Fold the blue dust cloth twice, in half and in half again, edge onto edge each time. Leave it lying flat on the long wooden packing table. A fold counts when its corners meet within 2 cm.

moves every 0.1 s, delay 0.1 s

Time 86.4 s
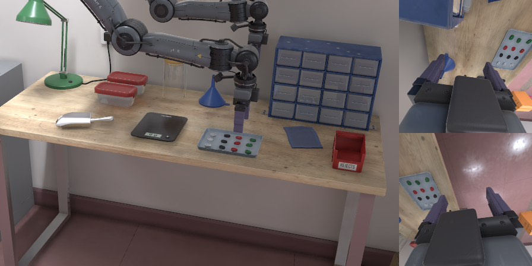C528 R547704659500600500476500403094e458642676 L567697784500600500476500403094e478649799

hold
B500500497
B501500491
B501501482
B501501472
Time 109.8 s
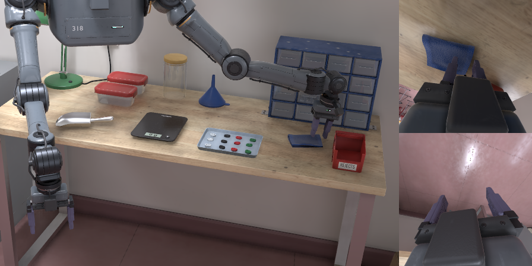C528 R412757585500600500404500472094e381694670 L627751732487599500599513504036e547683742

L501514501
L500509501500500500492
L499507500500500501500
L498507500500500502483
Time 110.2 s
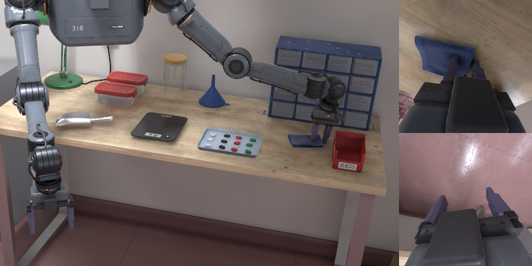C528 R412757585500600500404500472094e381694670 L628752732486599499599514504035e548681742

L497507500500500502500
L495507500500500502479
L494506500
L495507500500501500494
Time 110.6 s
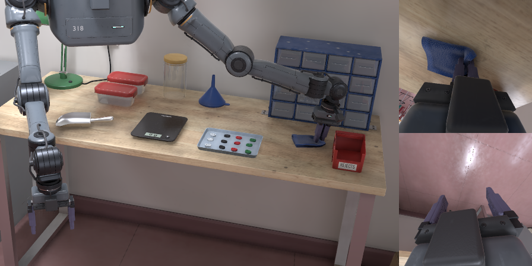C528 R412757585500600500404500472094e381694670 L628752732484599499599516504011e549680742

L495507500500501501494
L495506500501500499500
L494497500501500494500
L492488500501500488500
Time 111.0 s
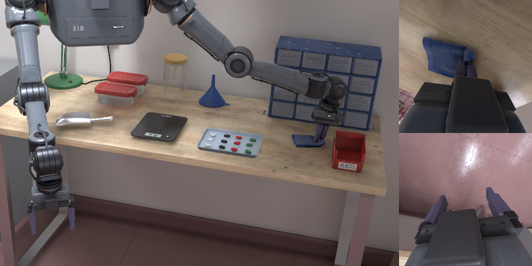C528 R412757585500600500404500472094e381695670 L627750732490600500599510503007e546684742

L490483500501500484500
L488482499500500482500
L485486499500500482500
L483491499501500484500
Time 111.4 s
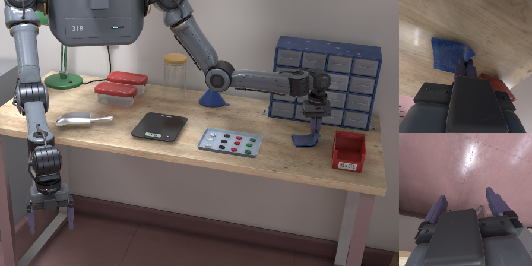C528 R412757585500600500404500472094e381694670 L622744732513599500599487504007e528699747

L485495499501500487500
L490497499500500491500e481511504
L495499500500500495500e491505501
Le496502501
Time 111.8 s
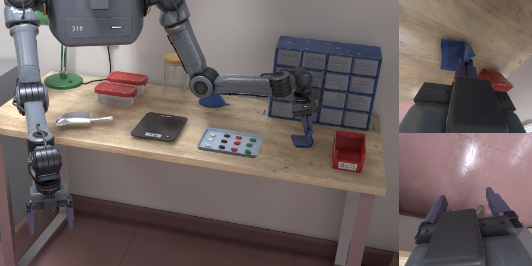C528 R412757585500600500404500472094e381695670 L617743732527596501596473503006e519705750

hold
hold
hold
L494500500500500493500
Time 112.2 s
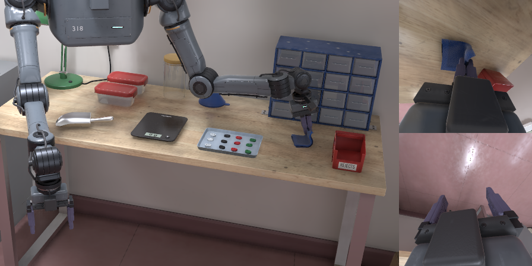C528 R412757585500600500404500472094e381695670 L617743732529596501596471503006e519705750

L488501500501500486500
L484504500501500484500
L486503500501501483500
L489502501501501483500
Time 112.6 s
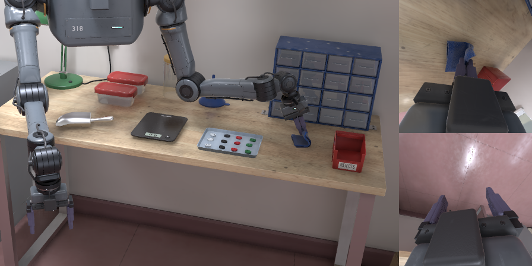C528 R412757585500600500404500472094e381695670 L611744732551586502586449502006e502711750

L490503501501500483500
L491504500500500484500
L493504500500500484500
L496504500501500483500
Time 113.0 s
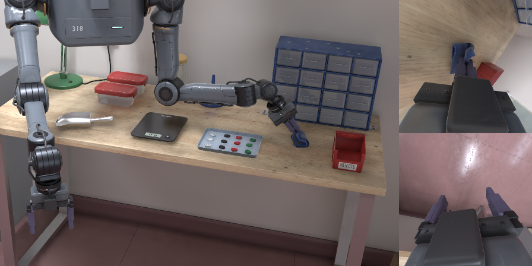C528 R412757585500600500404500472094e381695670 L608745732570571502571430502006e483713745

L497505500501500484517
L498503500500500490500
hold
hold
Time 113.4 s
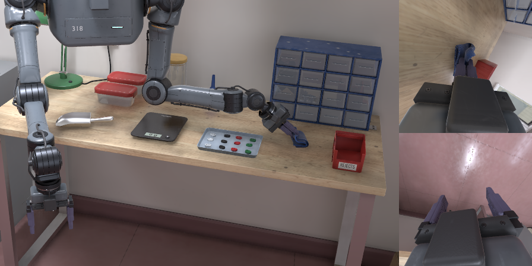C528 R412757585500600500404500472094e381695670 L607746732578562502562422502016e476712745

hold
hold
L498500500
L492496500500500503500
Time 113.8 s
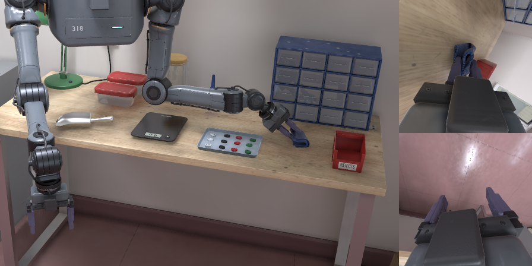C528 R412757585500600500404500472094e381695670 L606746732578563502563422502023e475712745

L484492500500500507500
L480487500500500512500e503500502
L480485500500500517490e517502507
L493486502499500519483e539502514
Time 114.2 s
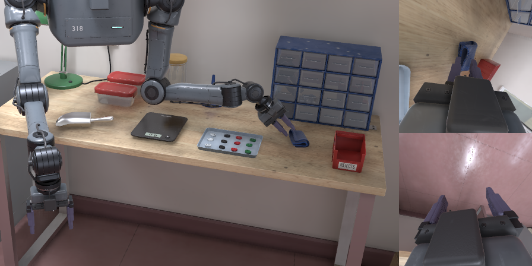C528 R411757585500600500404500472094e381695670 L598741732564577502577436502023e477713746

L506491504499500519500
L516496508499500519500
L521501511499500520500
L520505511499500520500
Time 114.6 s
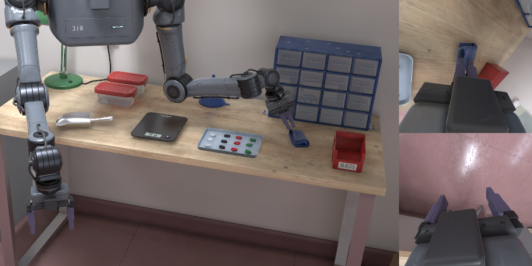C528 R412757585500600500404500472094e381694670 L604739736542591501591458502003e502711756

L515509508500500518500
L507513504500500512500
L501515502500500505500
L497516500500500502500
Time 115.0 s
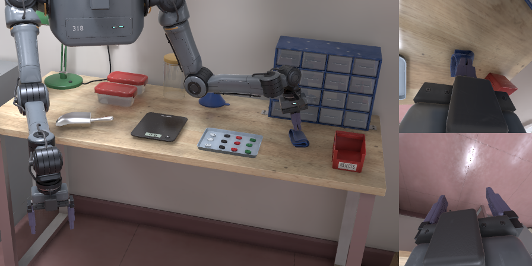C528 R412757585500600500404500472094e381694670 L608744738525597501597475502003e514707755

L496515500
L498512500
L499509500
L499507500
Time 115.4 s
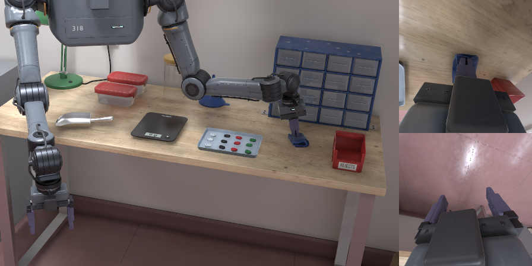C528 R412757585500600500404500472094e381694670 L607750738525597501597475502003e511708751

L499503500
L499496500
L498487499500500500527
L497474495500500498500
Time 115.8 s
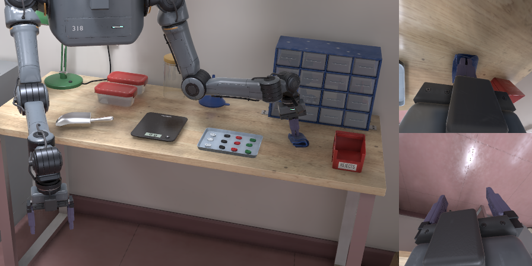C528 R412757585500600500404500472094e381694670 L607747737524597501597475502003e512708754

L495464490500500495540
L490462482500500493540
L485465476500500493540
L482470474500500494540
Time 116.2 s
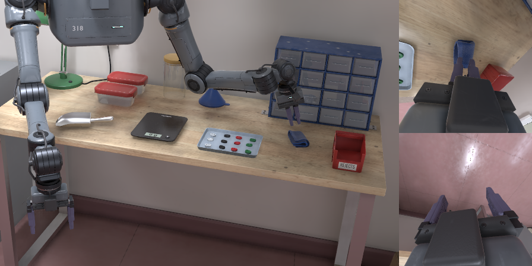C528 R412757585500600500404500472094e381694670 L601730729535594502594465502037e516705768

L483476477500500494540
L489485484499500496540
L494492492499500498535
L498497496
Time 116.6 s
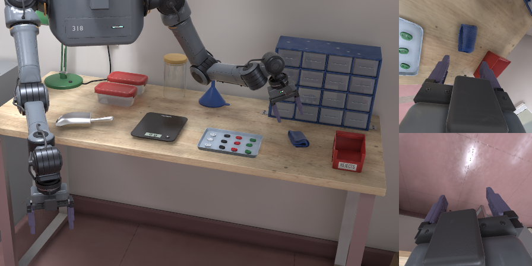C528 R412757585500600500404500472094e381694670 L597724723540592501592460502093e520701776

hold
hold
hold
hold
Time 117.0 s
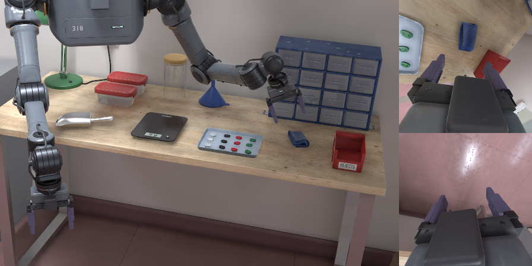C528 R412757585500600500404500472094e381694670 L597724723540592501592460502094e520701776

hold
hold
hold
hold
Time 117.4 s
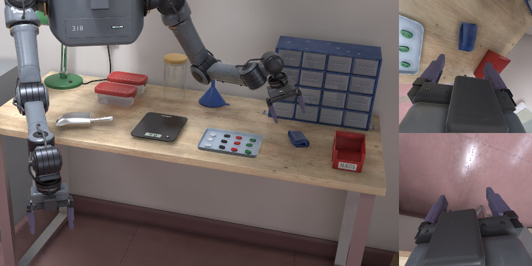C528 R412757585500600500404500472094e381694670 L597724723540592501592460502094e520701776

hold
hold
hold
hold
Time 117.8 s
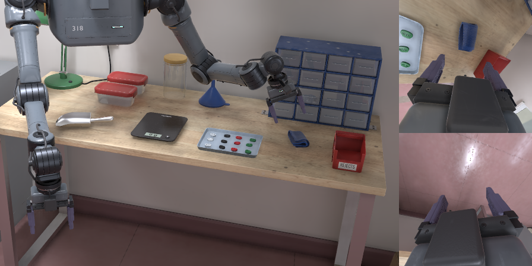C528 R412757585500600500404500472094e381694670 L597724723540592501592460502094e520701776

done
